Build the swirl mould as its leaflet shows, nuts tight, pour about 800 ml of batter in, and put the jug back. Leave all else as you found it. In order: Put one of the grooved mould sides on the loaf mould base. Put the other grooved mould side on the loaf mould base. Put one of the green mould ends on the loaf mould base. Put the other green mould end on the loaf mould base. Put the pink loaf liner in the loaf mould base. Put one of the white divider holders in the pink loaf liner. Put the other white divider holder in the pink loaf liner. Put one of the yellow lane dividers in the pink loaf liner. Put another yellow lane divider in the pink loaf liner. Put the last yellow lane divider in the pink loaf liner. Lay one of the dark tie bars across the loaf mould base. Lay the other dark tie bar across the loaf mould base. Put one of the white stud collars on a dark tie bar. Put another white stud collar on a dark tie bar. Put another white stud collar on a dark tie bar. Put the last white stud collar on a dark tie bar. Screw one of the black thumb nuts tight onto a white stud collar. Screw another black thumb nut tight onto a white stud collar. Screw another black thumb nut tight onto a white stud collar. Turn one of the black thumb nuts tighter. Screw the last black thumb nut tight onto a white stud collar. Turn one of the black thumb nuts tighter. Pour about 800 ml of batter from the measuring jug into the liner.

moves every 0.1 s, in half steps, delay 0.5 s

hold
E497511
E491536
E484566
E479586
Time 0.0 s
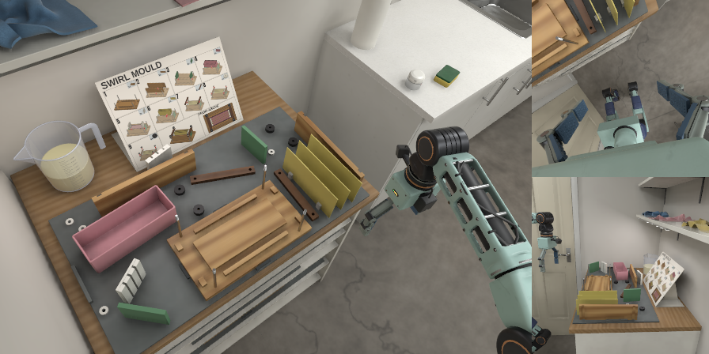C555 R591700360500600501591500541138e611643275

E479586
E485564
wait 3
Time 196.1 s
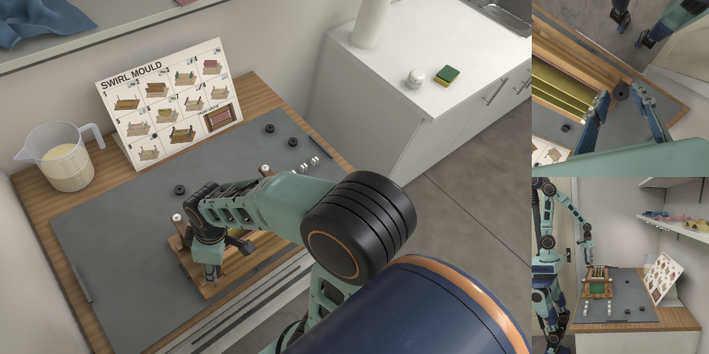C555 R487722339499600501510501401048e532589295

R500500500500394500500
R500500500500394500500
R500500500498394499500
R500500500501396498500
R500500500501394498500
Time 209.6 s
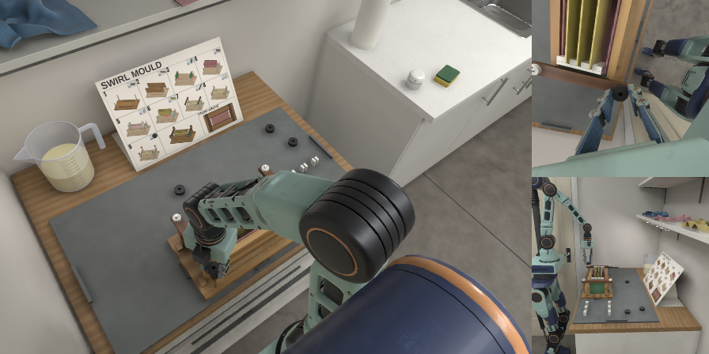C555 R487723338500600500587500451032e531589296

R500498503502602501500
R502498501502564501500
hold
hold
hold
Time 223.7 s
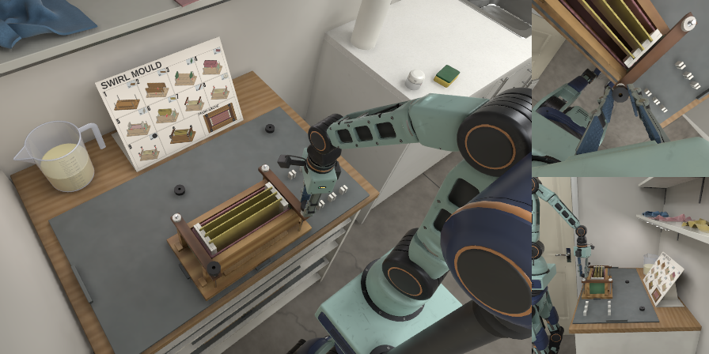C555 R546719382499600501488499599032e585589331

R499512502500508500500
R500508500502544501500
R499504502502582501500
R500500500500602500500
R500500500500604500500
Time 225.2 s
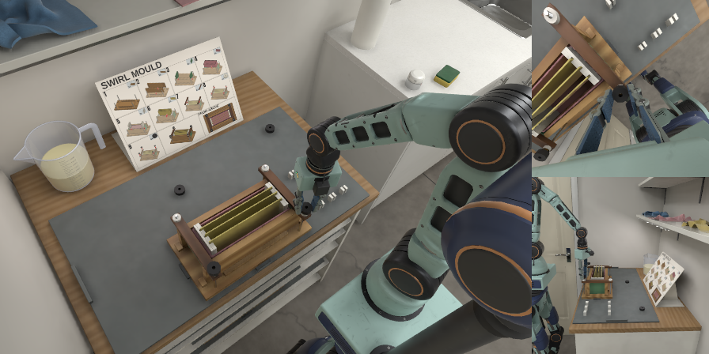C555 R546722382500600501600500510032e583589333

R496500499500606500500
R496500499500606500500
R496500499500604500500
R496500499500606500500
R494500501500606500500
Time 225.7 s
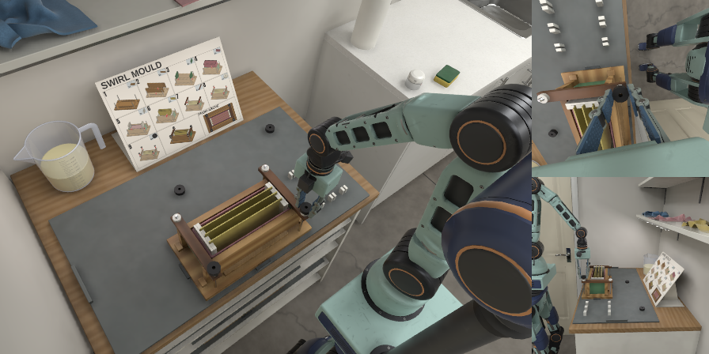C555 R546722382500600501564501423032e583589333

R496498502500598500500
R496494502500560500500
R496490502
R496488502502504501500
hold
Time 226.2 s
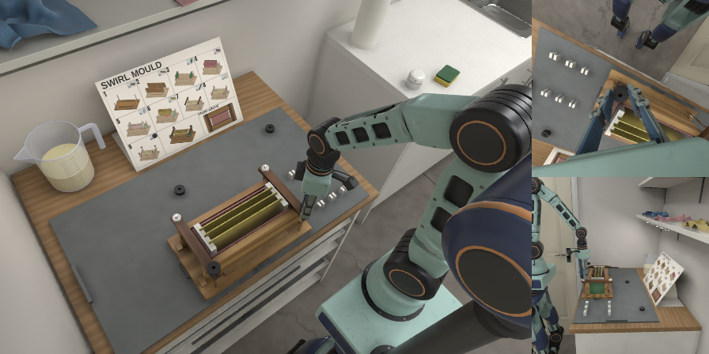C555 R546722382500600501470501404032e583589333

hold
R498494503500484503516
R499498502500462503500
R500500500500432500500
R500504500500404500500
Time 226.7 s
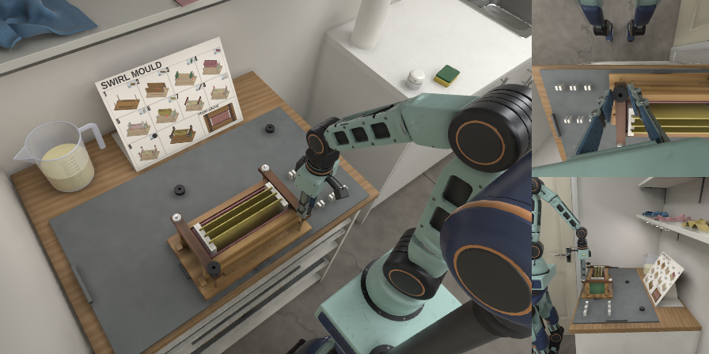C555 R546722382500600500438501422032e583589333

R500502500500390500500
R500500500500388500500
R500500500500388500500
R500500500500390500500
R500500500500390500500
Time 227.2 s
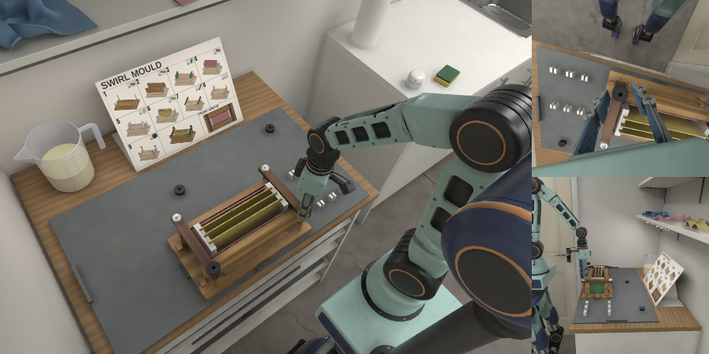C555 R546722382500600500470500405048e583589333

R500500500500388500500
R500500500500388500500
R500500500500390500500
R500500500500390500500
R500500500500390500500
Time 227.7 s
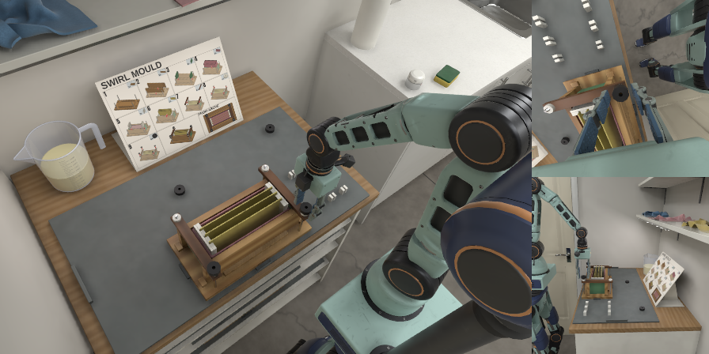C555 R546722382500600501567501426048e583589333

R500500500500390500500
R500500500500388500500
R500500500500388500500
R500500500500390500500
R500500500500388500500
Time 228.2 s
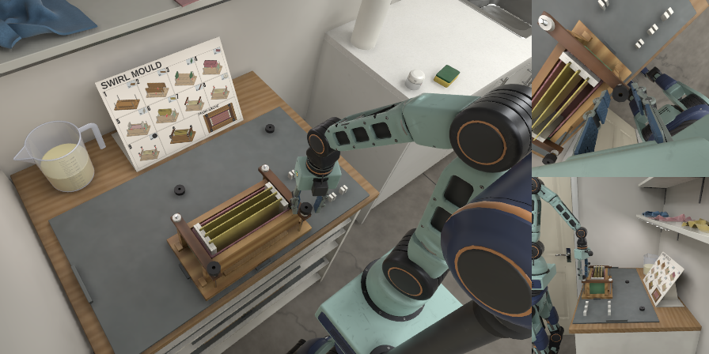C555 R546722382500600501598500520048e583589333

R500500500500388500500
R500500500500388500500
R500500500501388498500
R500500500501390498500
R500500500500404500460
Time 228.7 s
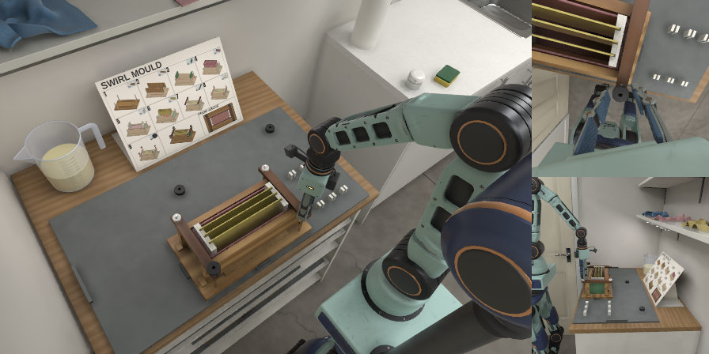C555 R546722382499600501523500597048e584589333

R502500501500476500460
R502500501500556500460
R500500500500596500465
R498500499500606500500
R497500500500604500500
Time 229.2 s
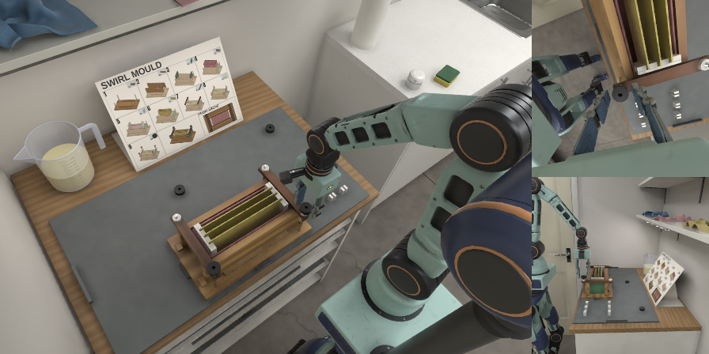C555 R546722382500600501431499572045e584589333

R499500502500602500500
R499500502500602500500
R499500502500604500500
R499500502500602500500
R499498502500604500500
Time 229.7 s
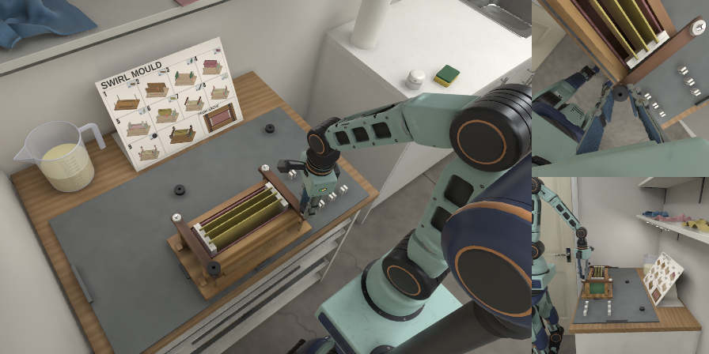C555 R546722382500600501490499599030e584589333

R499498502500604500500
R499498502500602500500
R499498502500602500500
R499498502500604500500
R500498503501604498500
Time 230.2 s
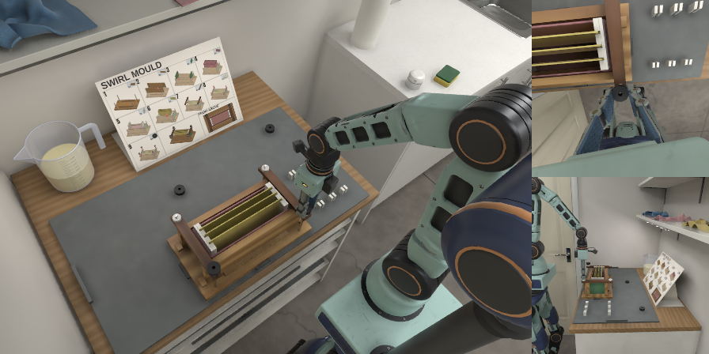C555 R546722382500600500576500565030e583589333

R500498503501604498500
R500498503500604500500
R500498503501602498500
R500498503501602498500
R502498501500604500500
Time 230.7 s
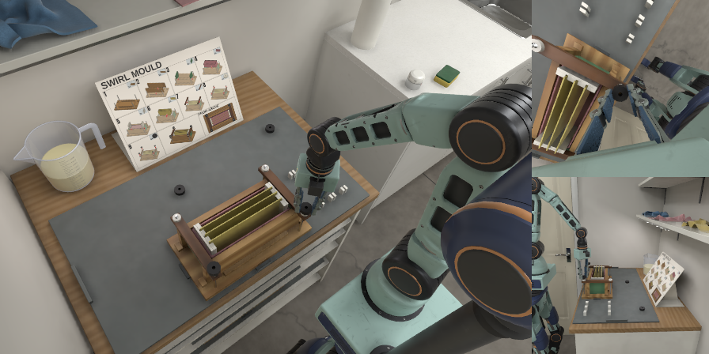C555 R546722382499600500597501476030e583589333

R502498501500604500500
R502498501500602500500
R502498501500604500500
R502498501500596500500
R502498501498562499500
